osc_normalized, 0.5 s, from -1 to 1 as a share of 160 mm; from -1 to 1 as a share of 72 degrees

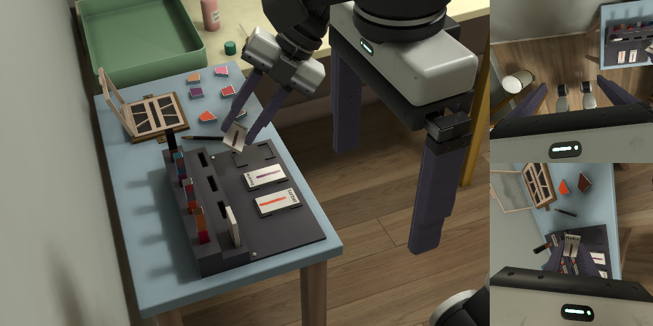R 456 -432 71, 61 -3 -80, -71 43 -56, 35. L 440 -18 311, 0 0 -100, 0 -100 0, 128. Base. Camera 652 300 691, -19 -71 -68, -94 34 -9

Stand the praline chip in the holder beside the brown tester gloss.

[0.153, -0.005, 0.063, -0.451, -0.175, 0.434, 0.53, 0.000, 0.000, 0.000, 0.000, 0.000, 0.000, -1.00, 0.000, 0.000, 0.000]
